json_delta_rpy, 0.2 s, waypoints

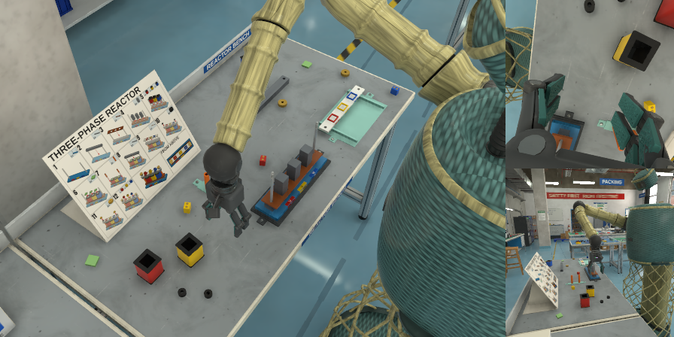R 559 97 133, -1 -1 -100, 99 -14 -1, 80. Base. Camera 153 737 1253, 29 -57 -77, -89 -46 0

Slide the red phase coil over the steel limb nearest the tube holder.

{"arm": {"position": {"x": 29.6, "y": 45.9, "z": -3.8}, "rotation": {"roll": 0.4, "pitch": -0.2, "yaw": 0.0}}}
